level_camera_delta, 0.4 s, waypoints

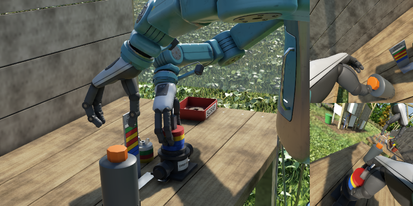R 27 411 1032, 18 98 -11, -40 -3 -92, 51, tips 15 13 124, 21 80 126, 4 79 125. L -93 285 819, 0 100 0, 95 0 -30, 52, tips 15 -13 124, 21 -80 126, 4 -80 125. Base. Camera 509, -1 30 96, 100 5 0

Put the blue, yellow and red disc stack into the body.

R500499500500500500508t499496500i500505500m500505500 L500500500500500500499t500500500i500500500m500500500 B500500500
